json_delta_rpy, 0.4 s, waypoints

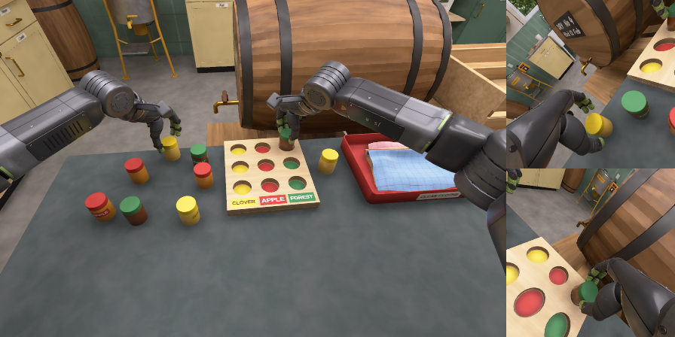R 655 -130 73, 0 0 -100, 96 27 0, 36, tips 15 21 124, 24 72 125, 6 73 125, -10 43 56, -22 42 51. L 653 199 65, 0 0 -100, -94 34 0, 58, tips 15 -10 125, 24 -83 125, 6 -84 126, -10 -40 66, -21 -39 59. Base. Head -3 42. Camera 120 -4 512, 68 -4 -73, -5 -100 0

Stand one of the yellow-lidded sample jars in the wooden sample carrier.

{"right": {"position": {"x": -0.1, "y": 0.4, "z": -6.9}, "rotation": {"roll": 0.0, "pitch": 0.3, "yaw": -0.5}, "grip": 0.23, "thumb": {"thumb_x": 0.0, "thumb_y": 20.0, "thumb_z": -5.0}, "index": {"index_x": -1.3, "index_y": -10.5, "index_z": -2.2}, "middle": {"middle_x": 1.0, "middle_y": -9.0, "middle_z": -2.0}, "ring": {"ring_x": -0.1, "ring_y": 0.2, "ring_z": 0.0}, "little": {"little_x": 0.3, "little_y": 0.0, "little_z": -0.1}}, "left": {"position": {"x": 0.0, "y": -0.5, "z": -6.9}, "rotation": {"roll": -0.2, "pitch": -0.1, "yaw": 0.1}, "thumb": {"thumb_x": 0.0, "thumb_y": 0.2, "thumb_z": 0.0}, "index": {"index_x": 0.0, "index_y": -0.2, "index_z": 0.0}, "middle": {"middle_x": -0.1, "middle_y": 0.5, "middle_z": 0.0}, "ring": {"ring_x": -0.1, "ring_y": -0.6, "ring_z": 0.0}, "little": {"little_x": -0.5, "little_y": 0.1, "little_z": 0.0}}, "base": {"forward": 0.1, "left": 0.3, "turn_left": 0.0}}
